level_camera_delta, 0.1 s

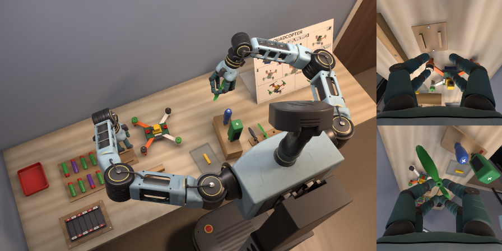R 153 1186 809, -29 93 -22, 67 3 -74, 8, tips 19 -12 130, 19 12 131, -19 5 130, -19 -6 130. L -221 1378 670, 23 97 5, -31 2 95, 36, tips 18 26 131, 19 -26 131, -19 -26 131, -19 26 131. Base. Camera 1477, 3 88 48, 100 -3 0

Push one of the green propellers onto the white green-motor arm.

R500500500500500500492t500510496i500483492m500487494r500514493 L500500500500500500499t500500499i500500500m500500500r500500500 B492555500
